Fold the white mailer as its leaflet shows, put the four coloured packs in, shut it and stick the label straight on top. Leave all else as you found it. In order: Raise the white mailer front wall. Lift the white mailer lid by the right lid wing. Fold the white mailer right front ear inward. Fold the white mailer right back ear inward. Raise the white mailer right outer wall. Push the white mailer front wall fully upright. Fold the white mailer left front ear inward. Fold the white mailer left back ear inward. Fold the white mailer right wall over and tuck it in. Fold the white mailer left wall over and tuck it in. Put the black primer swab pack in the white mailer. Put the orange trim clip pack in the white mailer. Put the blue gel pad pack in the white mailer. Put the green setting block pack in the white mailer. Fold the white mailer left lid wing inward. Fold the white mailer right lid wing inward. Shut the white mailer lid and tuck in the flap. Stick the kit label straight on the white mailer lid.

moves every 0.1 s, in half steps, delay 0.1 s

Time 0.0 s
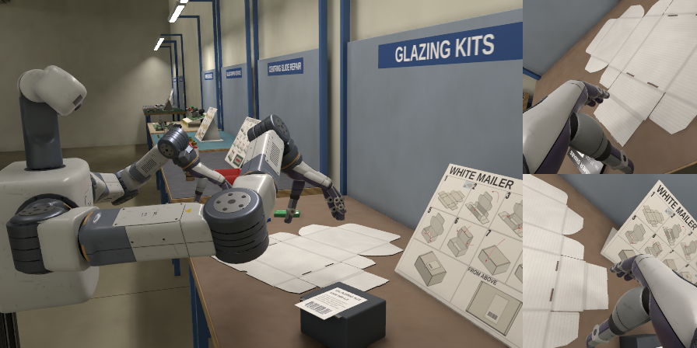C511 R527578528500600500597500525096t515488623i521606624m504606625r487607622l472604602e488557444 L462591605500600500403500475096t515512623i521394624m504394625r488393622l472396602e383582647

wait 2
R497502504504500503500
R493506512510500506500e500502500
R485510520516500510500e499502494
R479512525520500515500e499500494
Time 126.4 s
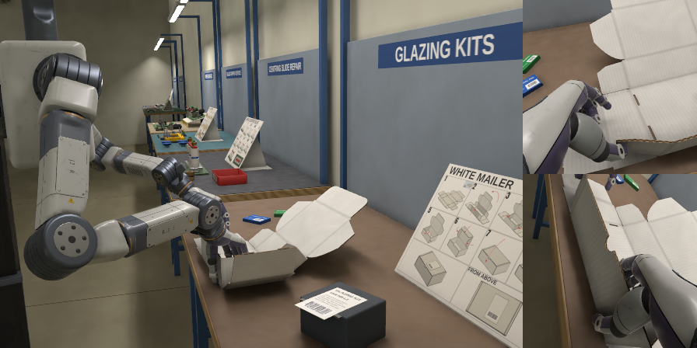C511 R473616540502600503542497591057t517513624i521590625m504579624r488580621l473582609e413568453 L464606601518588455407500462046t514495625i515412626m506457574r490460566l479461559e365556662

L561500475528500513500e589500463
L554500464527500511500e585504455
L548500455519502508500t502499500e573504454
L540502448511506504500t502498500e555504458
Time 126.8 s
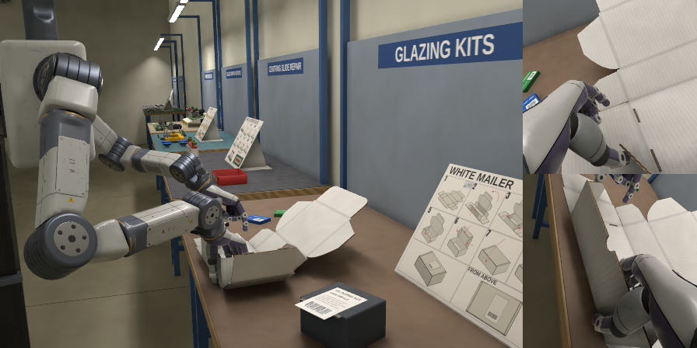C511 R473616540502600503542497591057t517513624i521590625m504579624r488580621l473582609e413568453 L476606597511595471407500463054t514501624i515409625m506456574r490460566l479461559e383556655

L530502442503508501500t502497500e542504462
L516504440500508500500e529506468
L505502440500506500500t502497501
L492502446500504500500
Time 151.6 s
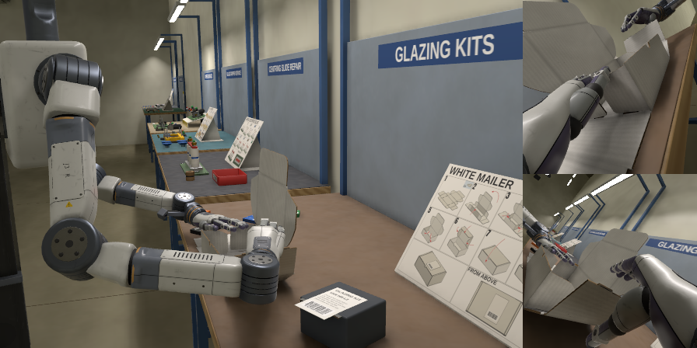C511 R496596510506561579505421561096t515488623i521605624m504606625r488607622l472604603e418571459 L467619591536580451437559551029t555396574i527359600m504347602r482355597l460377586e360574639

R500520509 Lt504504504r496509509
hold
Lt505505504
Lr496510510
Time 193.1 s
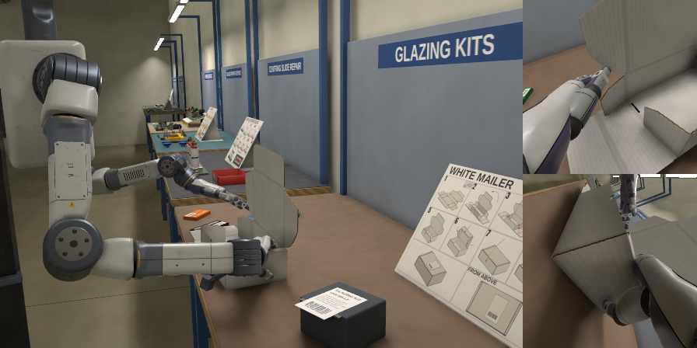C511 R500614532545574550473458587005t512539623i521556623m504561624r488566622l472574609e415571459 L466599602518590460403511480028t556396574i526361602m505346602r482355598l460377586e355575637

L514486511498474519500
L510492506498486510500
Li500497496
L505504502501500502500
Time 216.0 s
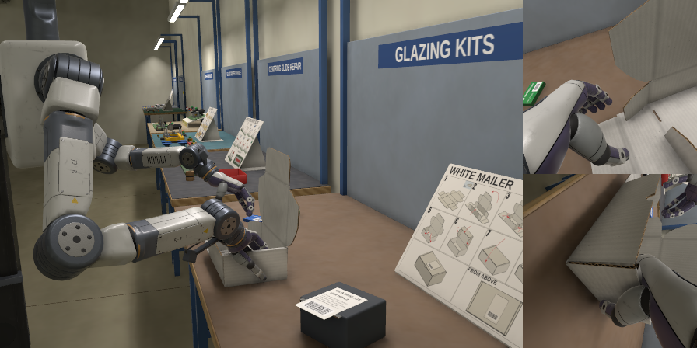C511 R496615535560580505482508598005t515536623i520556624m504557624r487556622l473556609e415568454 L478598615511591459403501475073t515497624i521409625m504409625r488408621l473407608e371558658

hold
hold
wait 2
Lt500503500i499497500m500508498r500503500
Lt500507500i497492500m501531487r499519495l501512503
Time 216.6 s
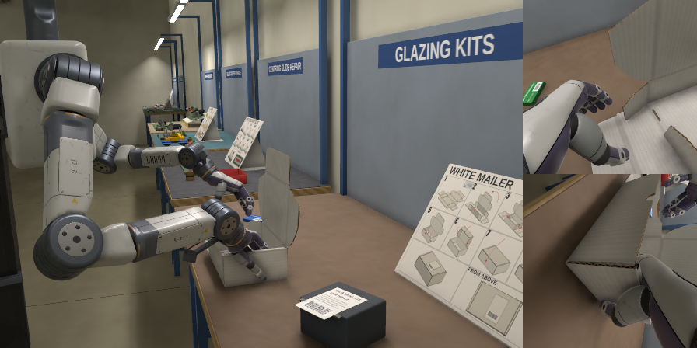C511 R496615535560580505482508598005t515536623i520556624m504557624r487556622l473556609e415568454 L477598615511591459403501475073t515497624i521409625m504409625r488408621l473407608e370558659

Lt501512500i496491500m502542468r501543478l505539496
Lt501510499i496492499m502536457r502547454l507553473
Lt500508499i497493499m502518467r502529452l504539451
Lm501505484r501509472l501513460
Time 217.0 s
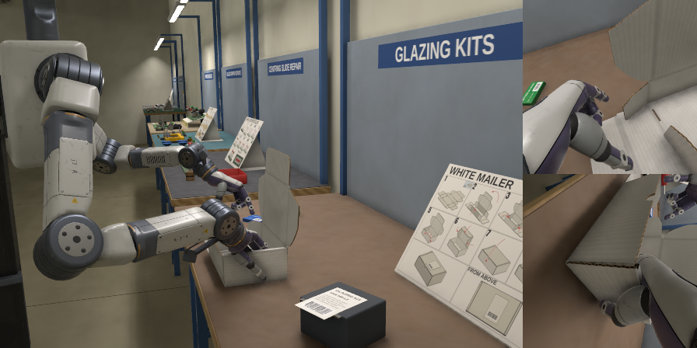C511 R496615535560580505482508598005t515536623i520556624m504557624r487556622l473556609e415568454 L477598615511591459403501475068t516509624i516399625m506454587r489457587l479457594e370558659

Lm500502493r501500489l499499478
Lm500500495l500499495
Ll501500498
Lr500500498l501500498
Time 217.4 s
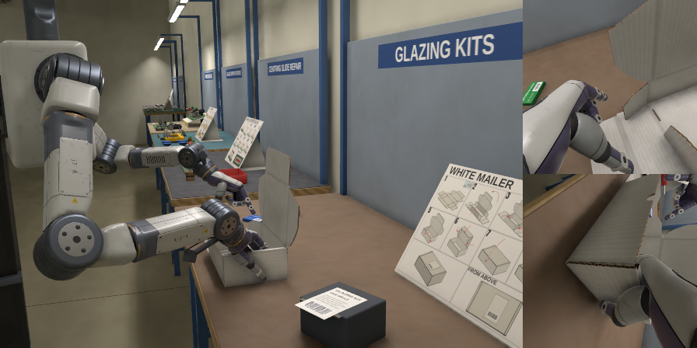C511 R496615535560580505482508598005t515536623i520556624m504557624r487556622l473556609e415568454 L477598615511591459403501475071t515512623i515396624m506457575r490460568l478462562e370558659

hold
hold
hold
hold
hold
hold
hold
hold
hold
Rt500515495m501496498r501496498
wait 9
Rt501516494r500497499
hold
hold
hold
hold
hold
hold
L505512497t500497501i500501500
L508524494501500502500t500494501i500504501
L509530491t500490503i500505502m500500499l500499499
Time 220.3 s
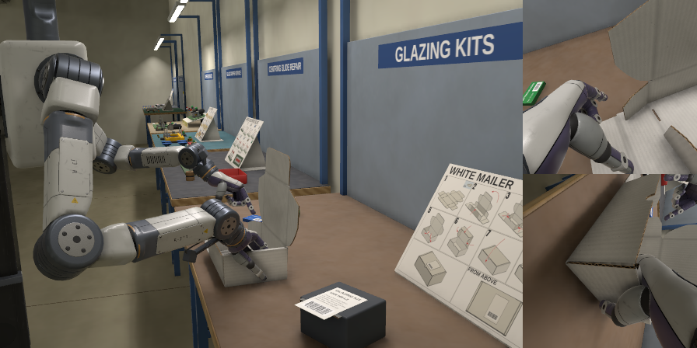C511 R496615535560580505482507598005t515536623i520556624m505557624r487556622l473556609e415568454 L477599615511591459403501475070t515512623i515397625m506457574r490460566l479461560e370558658

L508530489t500495501i500501500m500499500
L509528482t500494501i500502500m500500499
L509522472t500488502i500510502m500500497r500500497l500500498
L508512461t500501499i500499499m500501500r499500500l500501500
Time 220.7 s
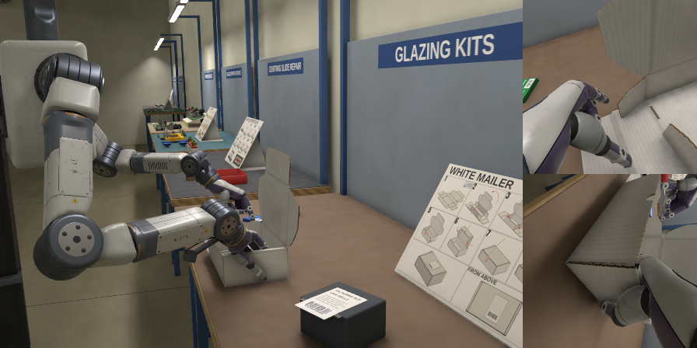C511 R496615535560580505482508598005t515536623i520556624m505557624r487556622l473556609e415568454 L479605612511591459403500475060t515504625i515403626m506456574r490460566l479461559e372560655

L502506453t500501500i500503500r499500500
L497500451t500507498i500494498m500500502r500500502l500500501
L490502451501500502500t500498500i500502500m500499500r501500500
L495500452506500504500t500501499i500499499m500500501r500500501
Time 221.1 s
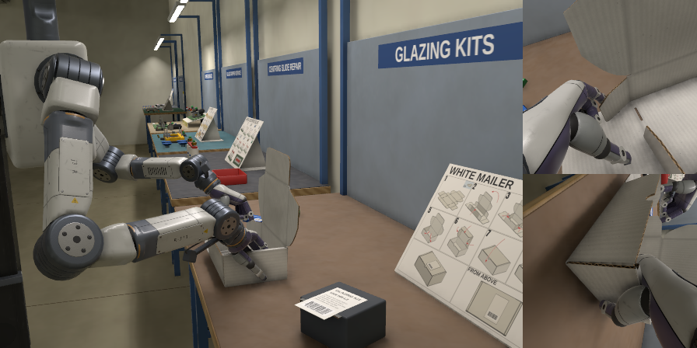C511 R496615535560580505482507598005t515536623i520556624m505557624r487556622l473556609e415568454 L479606603511591459403500475056t515502626i515406626m506457574r490460566l478461559e374564650

L503500450511500504500t500501500i500502500
L509500449512500503500t500494501i500508501m500500499r500500498l501500499
L512500450513500505500t500489502i500512502m500500497l501500498
L513500452515500504500t500492501i500507501m500500498
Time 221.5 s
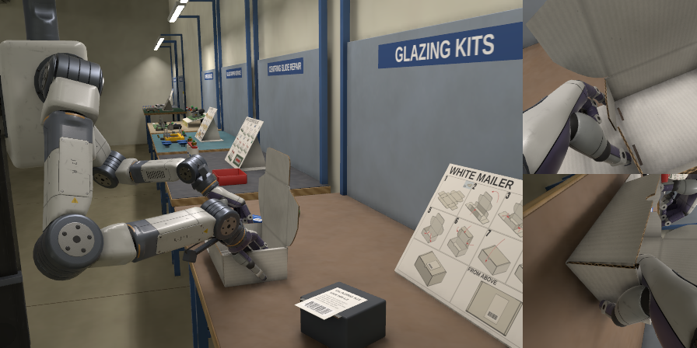C511 R496615535560580505482508598005t515536623i520556624m505557624r487556622l473556609e415568454 L478606593509593465403500474055t515502625i515407626m506457574r490460566l479461559e377567644

L515500453515500504500t501504499i501494500m500500501r500500501l500500501e542502467
L514502460515500504500t501512498i501485498r500500502
L516500468515500504500t501516497i501483497
L514500473512500503500t501514497i500485496m500500501
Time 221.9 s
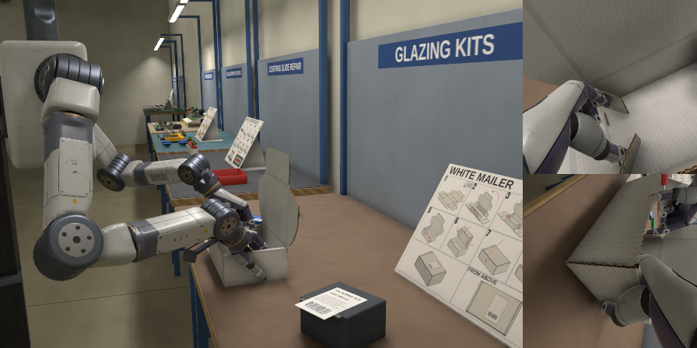C511 R496615535560580505482507598005t515536623i520556624m505557624r487556622l473556609e415568454 L481606584506597476403500474052t514499626i515408627m506457573r490460565l479461559e385568637

L516500477511500504500t502512497i501488497
L515500480511500504500t502510496i501490496
L512500483510500502500t502507497i501493497
L503502488505500502500
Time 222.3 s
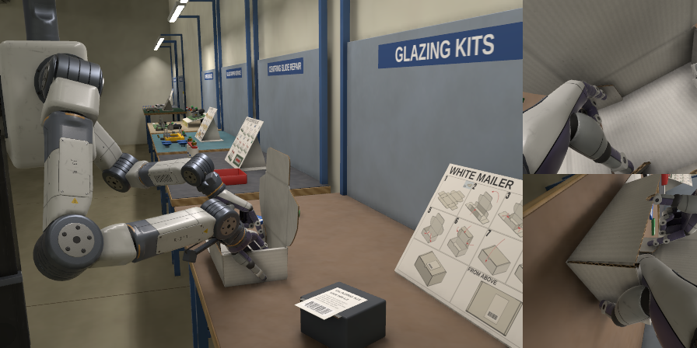C511 R496615535560580505482508598005t515536623i520556624m505556624r487556622l473556609e415568454 L483606579504599484403500474074t515514622i515394623m506457574r490460566l479461559e391567631

L494502492i501497498
Lt500501500i501500500
Lt499500500i501503501
Lt499499500i501506503
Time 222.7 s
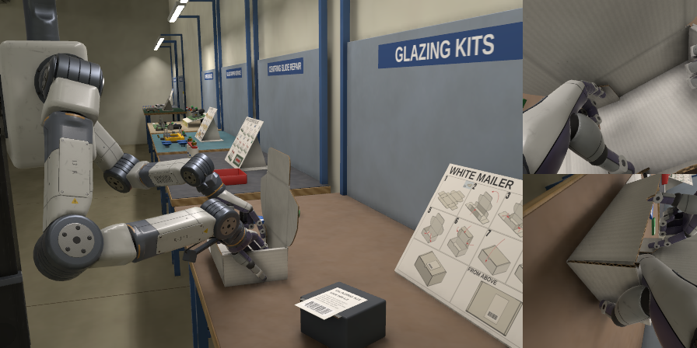C511 R496615535560580504483508598005t515536623i520556624m505556624r487556622l473556609e415569454 L483606578503599487403500474076t516515622i516391621m506457574r490460566l479461559e392568629

Lt500499500i500508503
Lt501500500i500508503
Lt503500500i500508502
Lt503501500i500506502
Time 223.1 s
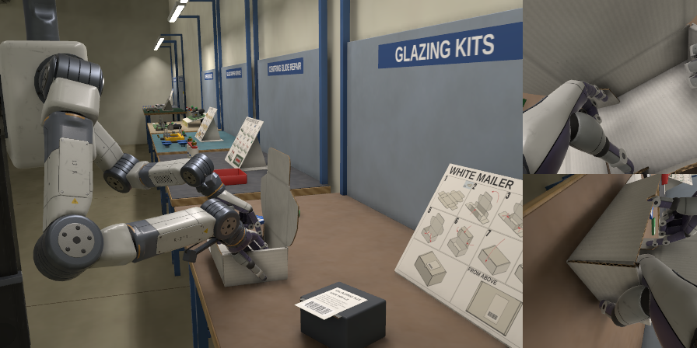C511 R496615534560580504483508598005t515536623i520556624m505556624r487556622l473556609e415569454 L483606578503599487403500474070t516513622i516400625m506457574r490460566l479461559e392568629

Lt502501500i500504501
L497502499t500501500
L490502498t500498501i500503501
L489502505497500499500t500498500i500502500
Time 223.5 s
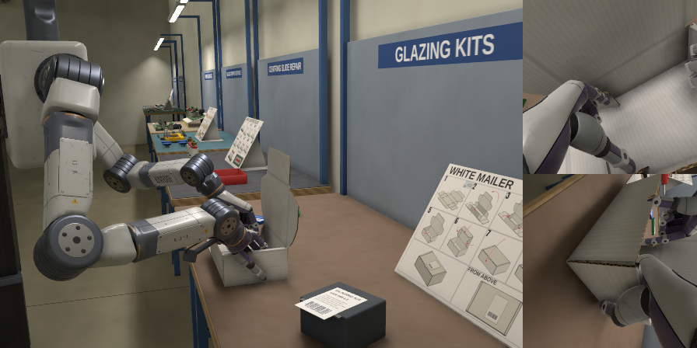C511 R496615535560580504483508598005t515536623i520556624m505556624r487556622l473556609e415569454 L482606578503599487403500474066t518512623i516406627m506457574r490460566l479461559e392568630

L493502519493500499500t502497500i500504501
L498500529490500498500t499498500i499502501
L499500536489500496500t498495500i499500500
L497502537489500496500t497493501
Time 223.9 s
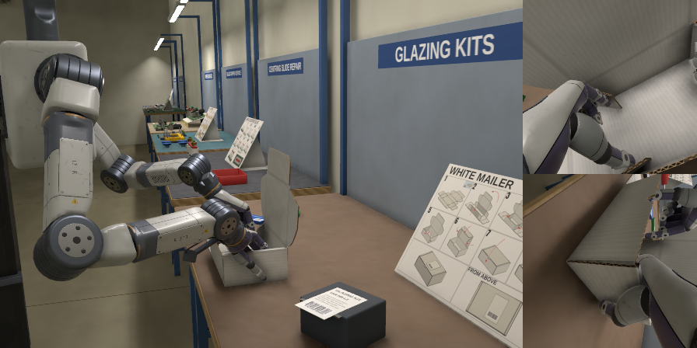C511 R496615534560580504483508598005t515536623i520556624m505556624r487556622l473556609e415569454 L481606581504598482403499474058t519506624i516410628m506457574r490460566l479461559e388568633

L494502538488500497500t497486502i500505500m500500497r500500498l500500498e473492537
Rt502516494m499497498 L492500539488500497500t499480502i501511500r500500497e473492537
L491500542490500498500i501509499m500500497l501500497
L491502542492504497500t500489500m500500497r500500497l501499497
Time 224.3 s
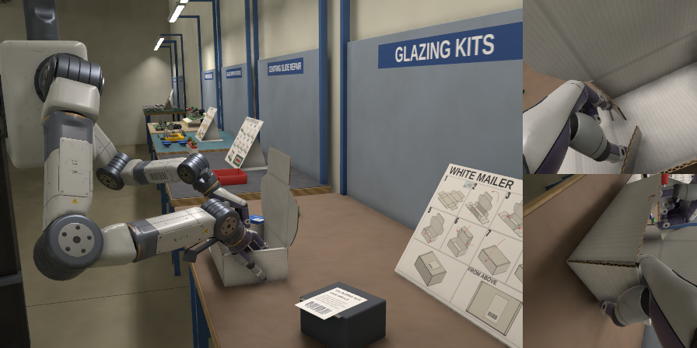C511 R496615535560580504483508598005t515536623i520556624m504556624r487556622l473556609e415568454 L479606589507596474403500474039t516492626i515420629m506457572r490460564l479461558e382567640

L493502545494506496500t499517498i499476496m500500499r500500499l501500500
L493504550498514496500t499512496i499481497m500500504r500500503l500500503
L493506556506526495500i499489498
L495506560511532495500i500505494
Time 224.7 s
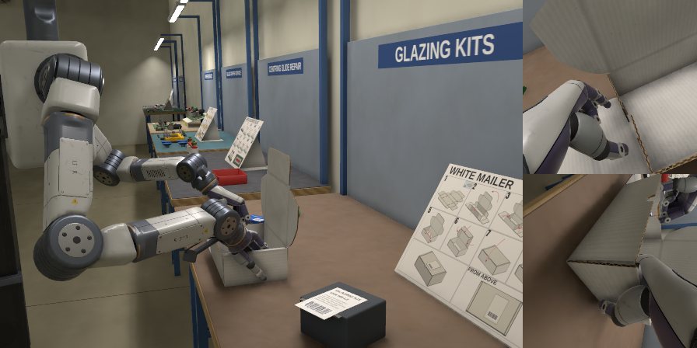C511 R496615534560580504483508598005t515536623i520556624m503557624r487556622l473556609e415569454 L477606598507595470402501479048t515495625i515408626m506457571r490460563l479461557e377565648

L496506557513534494500t500498495i500504498l500500501
L497506550515534495500t500496494i500505493
L496506548515534495500t500496501i500503501m500500499
L497506550515534495500t500501500i500501498m500500499
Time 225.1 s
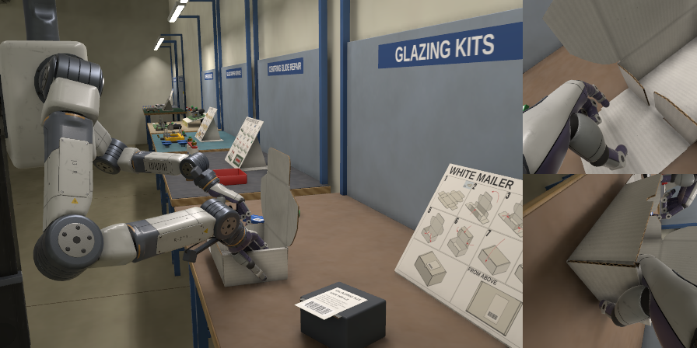C511 R496615534560580504483508598005t515536623i520556624m503557624r487556622l473556609e415569454 L476608610505597478400506504043t515493619i515413622m506457574r490460566l479461559e375557658

L495506551514534493500t500497494i500504492m500499500
L497506550514532493500t500496490i500503492m500500501
L496506553515534495500t500496491i500503492e503460530
L496514548515532495500t500497497i500501499e506466522
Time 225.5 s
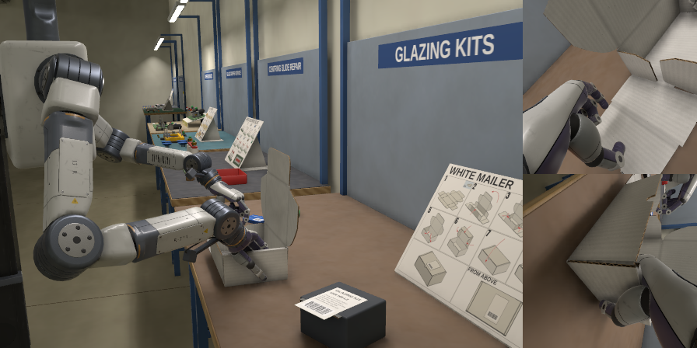C511 R496615534560580504483508598005t515536623i520556624m503557624r487556622l473556609e415569454 L475609621506599488405509529037t515489614i515418615m506456574r490460566l479461559e374549665

L497524546514530496500t500496500i500505498m500500498r500500499l500500499
L497534530510522498500t501495496i501504495m500500499r500500501l500500501
L501540515t501497496
L501534502t501499496i501501497m500500501r500500501l500500501
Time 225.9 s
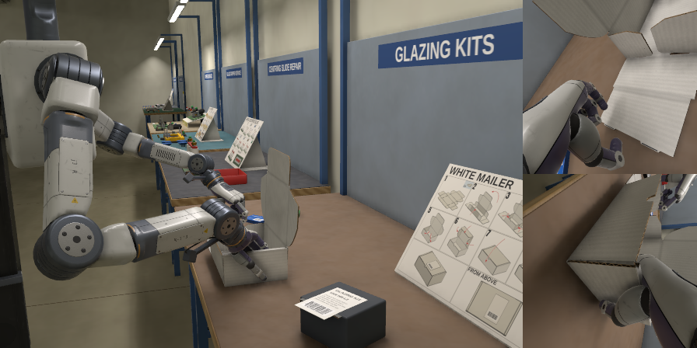C511 R496615534560580504483508598005t515536623i520556624m503557624r487556622l473556609e415568454 L474613631507600496413508549030t516484611i515422611m506456573r490460565l479461559e376544668

Lt500501499
Lt500500499
hold
Rt501516494m501498500
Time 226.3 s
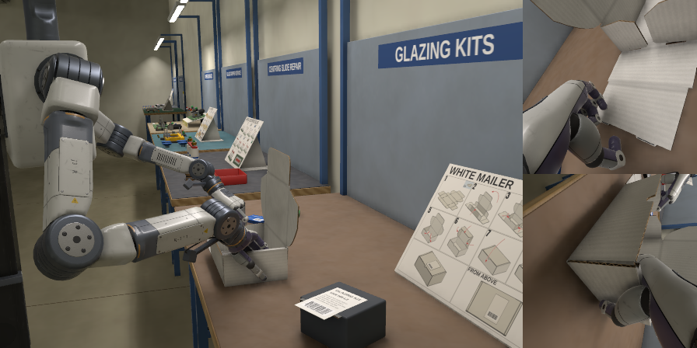C511 R496615534560580504483508598005t515536623i520556624m503557624r487556622l473556609e415568454 L474617631507600496414508550028t516483607i516423608m506456574r490460567l478461560e376546667

L504508500500502500500
L511516499
L514520498500502500500
L514520496500504500500
Rm500497498 L511516495
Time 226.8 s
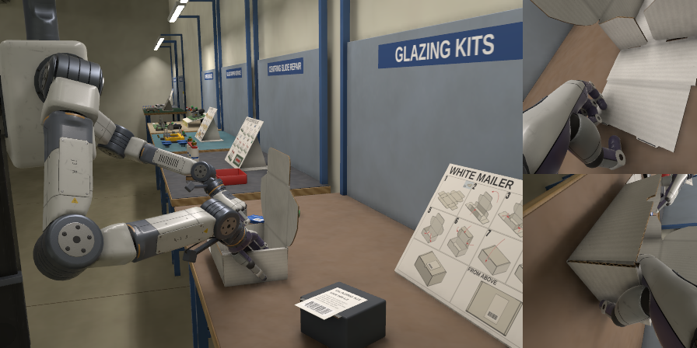C511 R496615534560580504483508598005t515536623i520556624m504557624r487556622l473556609e415568454 L475620631507600496414508551028t516483606i516423608m506456574r490460567l478461560e378547665

L507508492
L506506488
L505506487
L503508488
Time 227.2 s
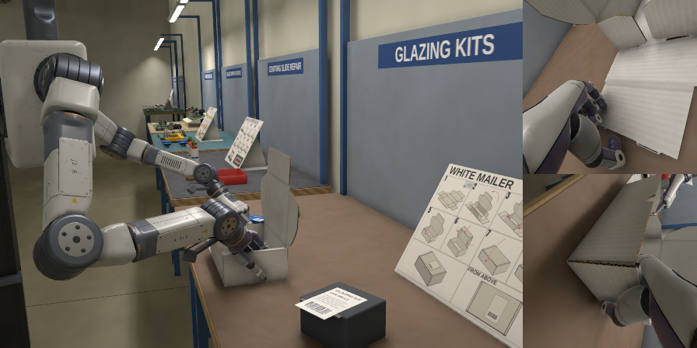C511 R496615534560580504483508598005t515536623i520556624m504557624r487556622l473556609e415568454 L477621629507600496415508552028t516483606i516423608m506456574r490460567l478461560e380548664

L502508486
hold
L504508489
Lt503499500
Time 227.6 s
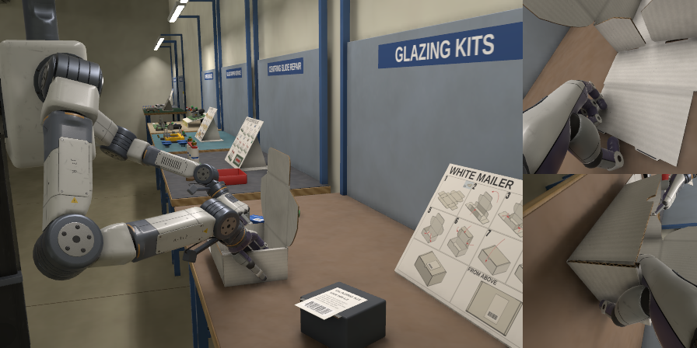C511 R496615534560580504483508598005t515536623i520556624m504557624r487556622l473556609e415568454 L477621628507600496415508552028t514483607i516423608m506456574r490460567l478461560e380548663

L502508490t504499500
hold
L503504492t505498500
L503496492
L502490490
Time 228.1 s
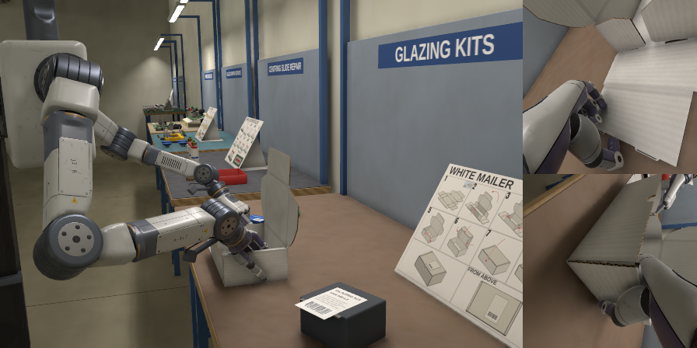C511 R496615534560580504483508598005t515536623i520556624m504557624r487556622l473556609e415568454 L477621628507600496415508552029t514483607i516423608m506456574r490460567l478461560e380548663

L503482488t506498499
L506474484
L507470481t506497498
L508466474
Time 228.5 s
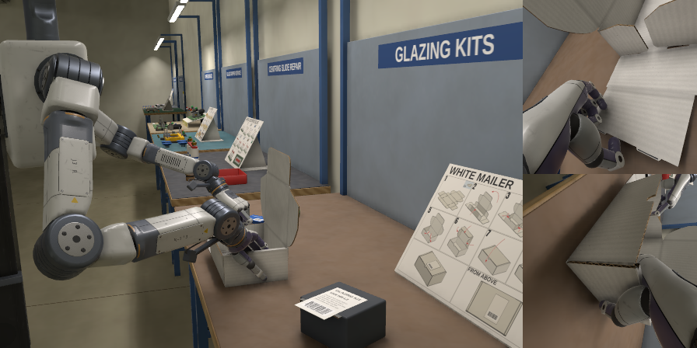C511 R497615534560580504483508598005t515536623i520555624m504556624r487556622l473556609e415568454 L477617627507600496415508552029t515484608i516423608m506456574r490460567l478461560e380547664

L508466470t506496498
Rm500499500r500499500 L510466464e511488504
L510470460t506496498
L511480457
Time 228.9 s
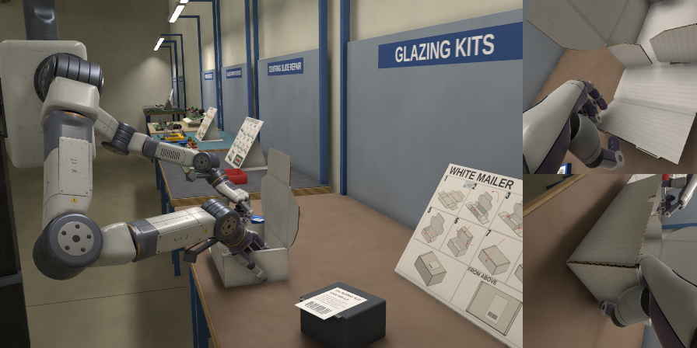C511 R497615534560580504483508598005t515535623i520555624m504556624r487556622l473556609e415568454 L478609624507600497415508552028t515483607i516423608m506456574r490460567l478461560e381544666

L512492455t506497498
R500510504r501498499 L513504452
L513514452
L512520455t503501501
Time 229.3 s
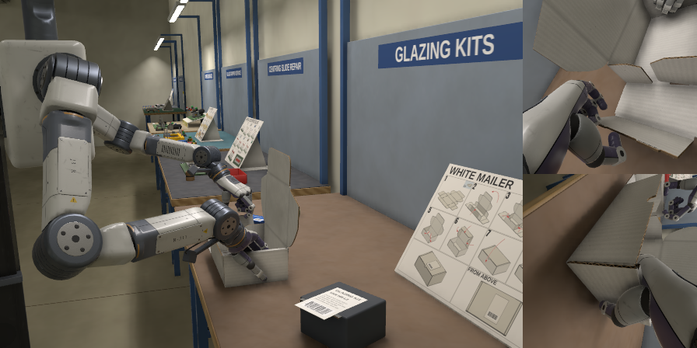C511 R496615534560580504483508598005t515535623i520555624m504556624r488556622l473556609e415568454 L480604616507600496415508552024t519478604i516423608m506456574r490460567l478461560e384543665

L512524459t501503501
L501538502
L484556560t499506503
L478552590496502495500t499507503
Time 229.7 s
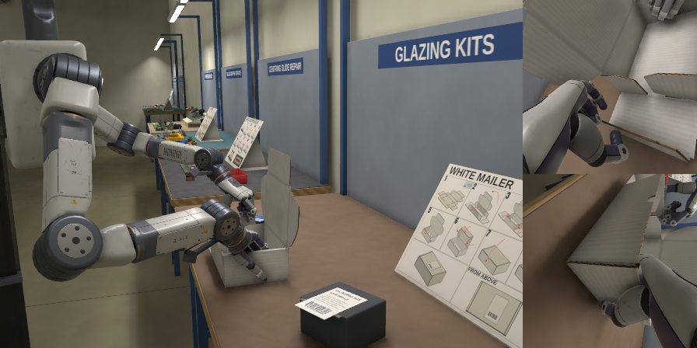C511 R497615534560580504483508598005t515536623i520555624m504556624r488556622l473556609e415568454 L481606612507600496415508552024t521479605i516423608m506457571r490460567l478461560e386545662

L473546579491508491500t495503501m500500504
L483512552485512483500m500500502
L486480527483516477500
L488466512481518474500
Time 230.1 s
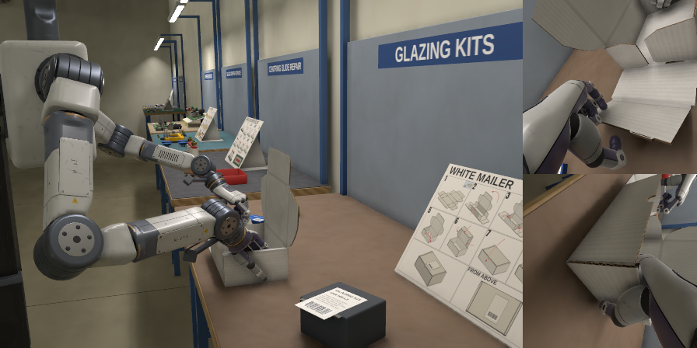C511 R496615534560580504483508598005t515536623i520555624m504556624r488556622l473556609e415568454 L477611626515598487420519557028t517483607i516423608m506457574r490460567l478461560e377546666

L487466510479520474500
L488466512479520474500m500500499
L490466511478520473500
L494476507484514481500
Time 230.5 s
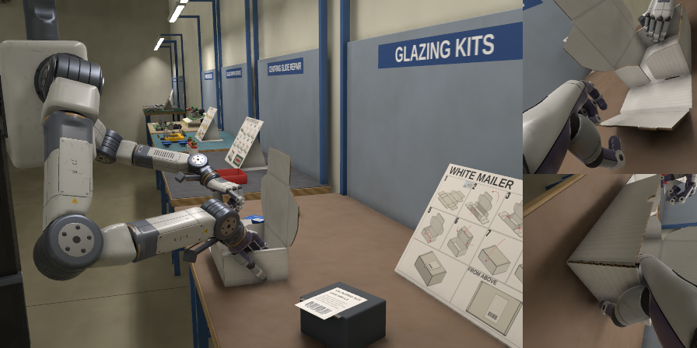C511 R496615534560580504483508598005t515536623i520555624m504556624r488556622l473556609e415568454 L474603628530590470434543562028t516483607i516423608m506457574r490460567l478461560e368551666

hold
L502500499499502498500
hold
hold
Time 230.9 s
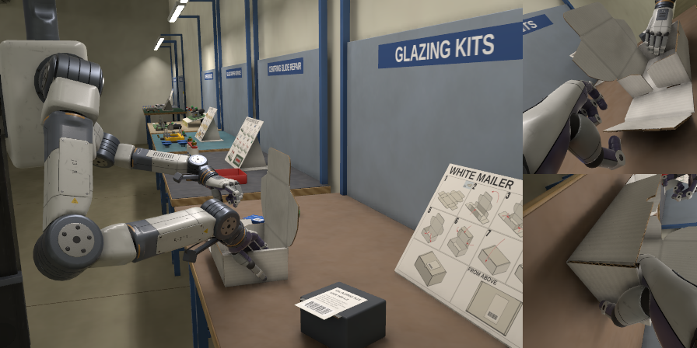C511 R496615534560580504483508598005t515536623i520555624m504556624r488556622l473556609e415568454 L474601628535587464440550563028t516483607i516423608m506457574r490460567l478461560e366554664

hold
hold
hold
L500504500
hold
Rt502517493m500498499r500499500
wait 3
Lt501502505i499496507m500500507r500500502
L503500501t501510513i500486515m499496524r499502515l501503507
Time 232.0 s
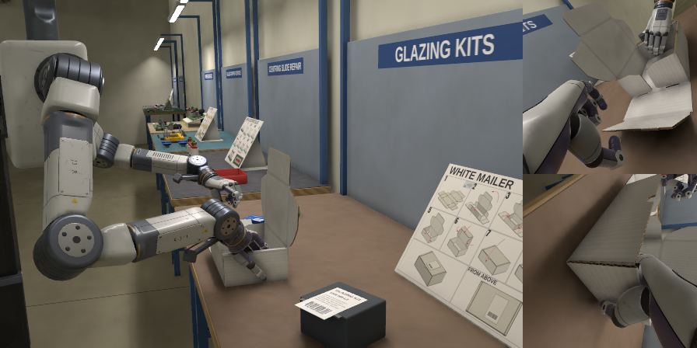C511 R496615534560580504483508598005t515536623i520555624m504556624r488556622l473556609e415568454 L474601628535587464440550563028t516483607i516423608m506457574r490460567l478461560e366554664

Lt500520516i502475515m498465546r498483544l500497530
Lt497525511i505477508m498441542r497447552l496469547
Lt498518504m499444524r498433536l494437535
Li503497500l494444514
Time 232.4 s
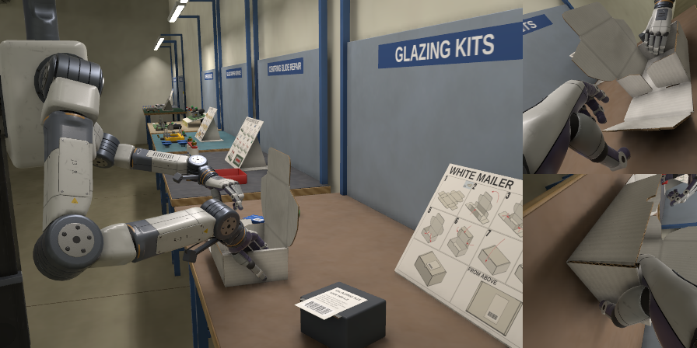C511 R496615534560580504483508598005t515536623i520555624m504556624r488556622l473556609e415568454 L474601628535587464440550563075t516502623i518398624m504428620r488445611l479458592e366554664

Lt500504499i501499500m500488500r500482499
Lr500494499l499489495
Lt500501500l499492496
hold
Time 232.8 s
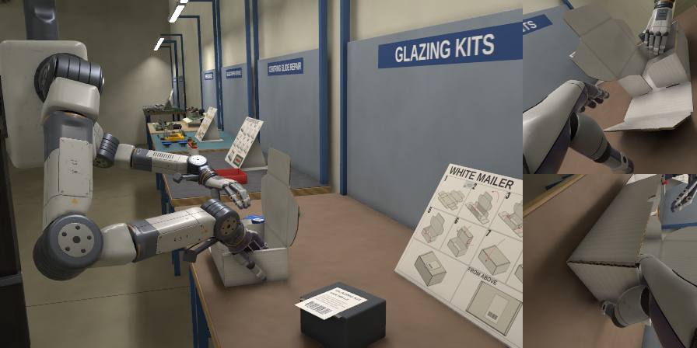C511 R496615534560580504483508598005t515536623i520555624m504556624r488556622l473556609e415568454 L474601628535587464440550563096t515512623i521394624m504394625r487397622l473401605e366554664

L500500500495504498500
L497494495485510492500r500499500
L496490491479514483500
L496488491475516481500
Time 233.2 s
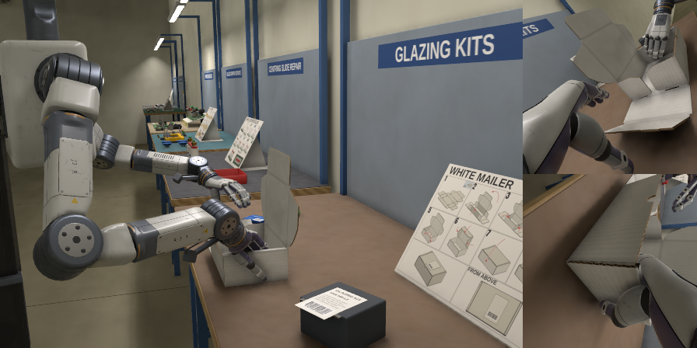C511 R496615534560580504483508598005t515536623i520555624m504556624r488556622l473556609e415568454 L473600627536584459444554562096t515512623i521394624m504394626r487394622l472395602e366555662

L497490488475516481500
L499492483475514481500e521520475
L501502475480512485500
L507516463489508492500
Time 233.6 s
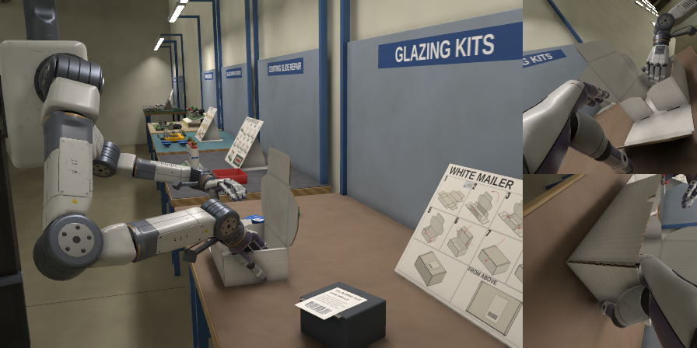C511 R496615534560580504483508598005t515536623i520555624m504556624r488556622l473556609e415568454 L472597624541569441460572556096t515512623i521394624m504394626r487393622l472395602e369561656

L513526456
L514528454
L511526457498500501500
L510524460
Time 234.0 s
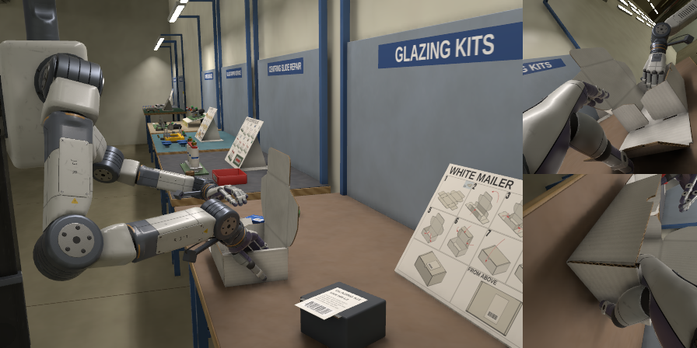C511 R496615534560580504483508598005t515536623i520555624m504556624r488556622l473556609e415568454 L474601615542565436465576554096t515512623i521394624m504394626r487393622l472395602e373564650

L511520466
L511516468
L508510474
L506494484
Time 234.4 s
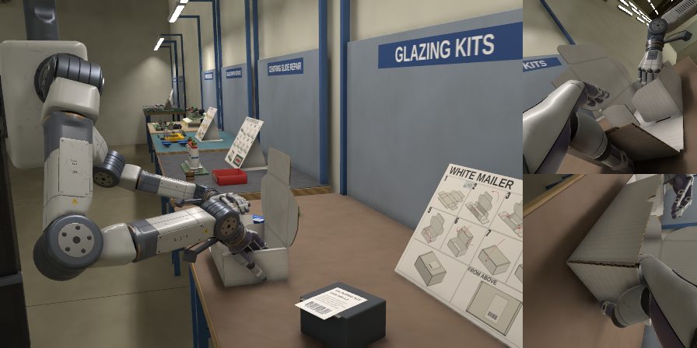C511 R496615534560580504483508598005t515536623i520555624m504556624r488556622l473556609e415568454 L476605607542564435464577553096t515512623i521394624m504394626r487393622l472395602e375567646

L503482492e494494512
L503474492
Rt503517494r500498499 L505472491
L504472489t501496501
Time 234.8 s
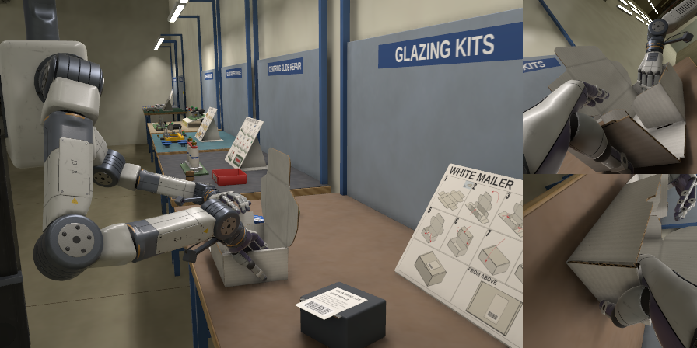C511 R496615534560580504483508598005t515536623i520555624m504556624r488556622l473556609e415568454 L476602605542564436464576554096t514515622i521394624m504394626r487393622l472395602e374566647

L505470487
L507466481t502495502
L509464476t503494502
L510466473
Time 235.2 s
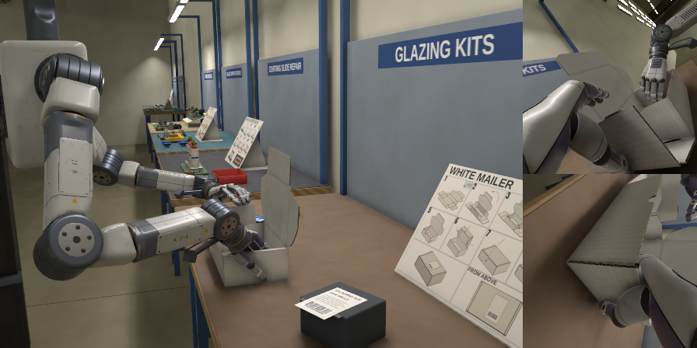C511 R496615534560580504483508598005t515536623i520555624m504556624r488556622l473556609e415568454 L477595602541565436464576554096t514515622i521394624m504394626r487393622l472395602e373565649

L509468472t503494502
L509470467t502495502
L507486481
L499514516e498498505
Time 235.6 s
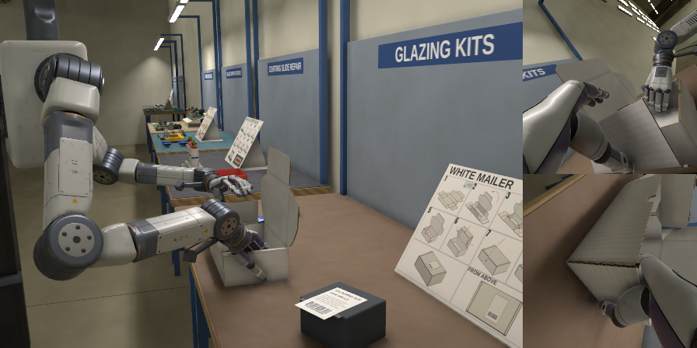C511 R496615534560580504483508598005t515536623i520555624m504556624r488556622l473556609e415568454 L478588596541564436464576554096t515512623i521394624m504394626r487393622l472395602e373565649

L490542549e495500503
L484560569496500497500e495506494
L486566560494500496500t501499500e504510485
L491566542t500501500
